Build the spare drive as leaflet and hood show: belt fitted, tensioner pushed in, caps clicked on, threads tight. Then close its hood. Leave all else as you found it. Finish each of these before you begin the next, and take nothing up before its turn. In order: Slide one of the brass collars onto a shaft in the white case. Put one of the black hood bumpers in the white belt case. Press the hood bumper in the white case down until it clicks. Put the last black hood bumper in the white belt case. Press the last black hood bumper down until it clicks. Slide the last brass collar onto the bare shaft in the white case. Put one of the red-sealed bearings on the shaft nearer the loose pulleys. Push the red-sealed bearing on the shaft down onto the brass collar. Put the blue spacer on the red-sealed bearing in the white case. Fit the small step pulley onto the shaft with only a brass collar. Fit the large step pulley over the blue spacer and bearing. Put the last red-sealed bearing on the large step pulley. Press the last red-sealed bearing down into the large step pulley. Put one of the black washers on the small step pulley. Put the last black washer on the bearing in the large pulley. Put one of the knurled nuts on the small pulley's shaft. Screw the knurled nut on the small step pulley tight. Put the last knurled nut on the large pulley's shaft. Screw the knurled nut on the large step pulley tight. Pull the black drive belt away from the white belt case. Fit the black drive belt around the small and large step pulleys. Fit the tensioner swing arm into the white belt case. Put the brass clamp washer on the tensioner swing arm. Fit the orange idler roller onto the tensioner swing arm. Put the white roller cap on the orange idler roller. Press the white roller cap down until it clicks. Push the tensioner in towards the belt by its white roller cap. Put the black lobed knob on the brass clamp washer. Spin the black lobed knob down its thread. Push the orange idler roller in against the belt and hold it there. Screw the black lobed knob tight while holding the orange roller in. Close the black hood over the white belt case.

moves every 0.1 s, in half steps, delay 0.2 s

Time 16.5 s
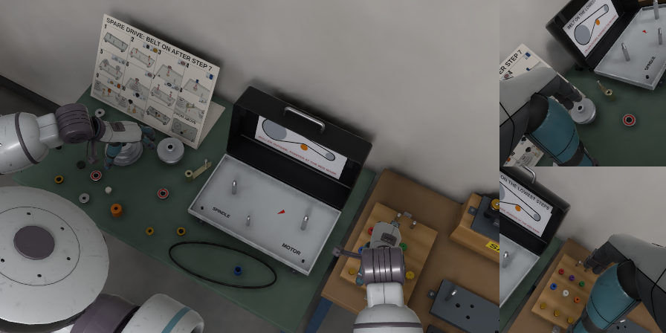C560 R592857386500600500547500588119t521486652i530630654m506630655e577823250 L432889473500600500415500448117t522514652i529370653m506382654e301849424

Lm502521458
hold
hold
hold
hold
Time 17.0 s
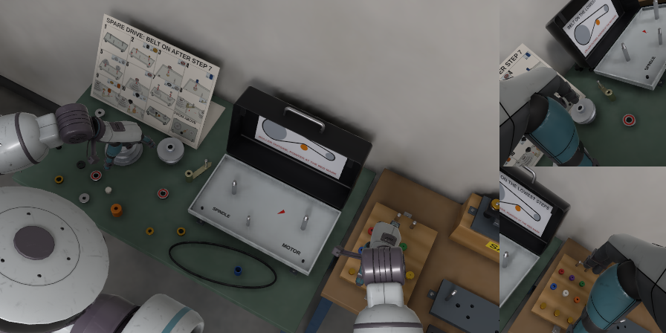C560 R592857386500600500547500588119t521486652i530630654m506630655e577823250 L432889473500600500415500448085t522514652i522371653m508445595e301849424

L520494478500510500500t500499500i500507502
L542492457500520500500t500496501i500512502
L560510438500528500500t500493501i500514501
L569532433500530500500t500491501i500512500
L572550430498532499500t500489500i500510500
L571552432499532497500t500489500i500510500
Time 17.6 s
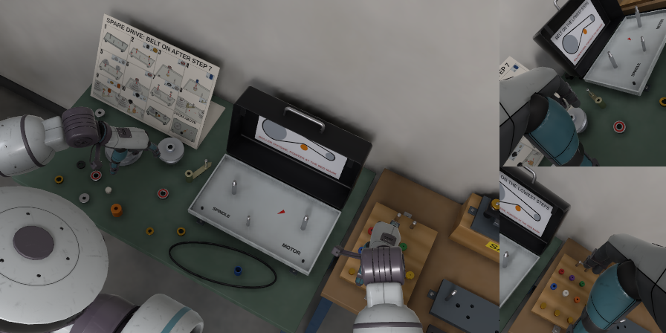C560 R592857386500600500547500588119t521486652i530630654m506630655e577823250 L438889466500600500409500458075t522510653i522383655m508446593e306852426

L570560436499534497500t500489500i500511494
L568564440500536500500t500490500i501511488
L566570445500536500500t500491498i502509484
L561572447500534500500t500490492i502508487
L551568456500530500500t502488484i501503493
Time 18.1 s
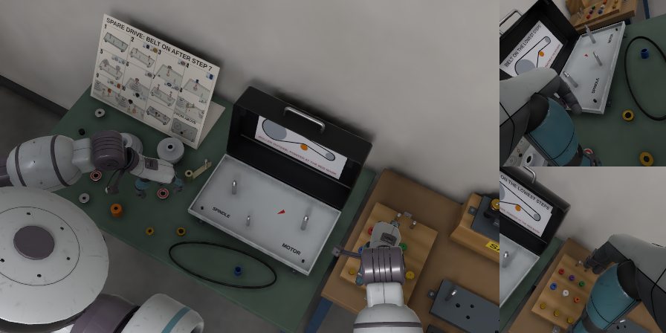C560 R592857386500600500547500588119t521486652i530630654m506630655e577822250 L456903449500600500401500486049t522493653i522402648m508446593e320866427

L538556466501526498500t502490482i501504497
L521534481501516498500t501492488i500503499
Li500504500
Lt500497499i500502500
hold
